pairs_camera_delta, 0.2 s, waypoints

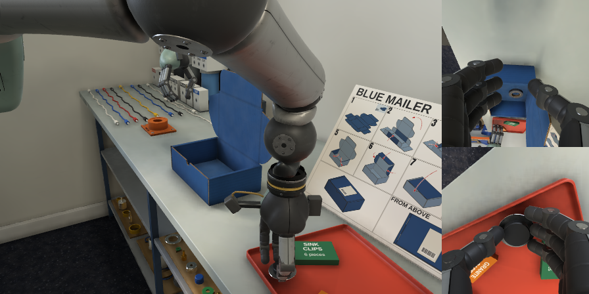R 102 201 619, 0 93 38, 0 -38 93, 30, tips 0 -22 144, 23 19 146, 0 25 147, -23 21 146. L -127 -163 1126, 15 98 9, 89 -18 43, 29, tips 0 24 145, 23 -23 146, 0 -23 147, -23 -23 146. Base. Camera 1265, 0 -92 -39

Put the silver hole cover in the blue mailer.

R: position x=+0 y=-33 z=-14 grip=-15 thumb thumb_x=+0 thumb_y=+8 thumb_z=-2 index index_x=+0 index_y=-3 index_z=+0 middle middle_x=+0 middle_y=-7 middle_z=-2 ring ring_x=+0 ring_y=-5 ring_z=-1 | L: position x=+0 y=+0 z=+0 grip=+1 thumb thumb_x=+0 thumb_y=+0 thumb_z=+0 index index_x=+0 index_y=+0 index_z=+0 middle middle_x=+0 middle_y=+0 middle_z=+0 ring ring_x=+0 ring_y=+0 ring_z=+0 | base forward=+0 left=+0 turn_left=+0.0
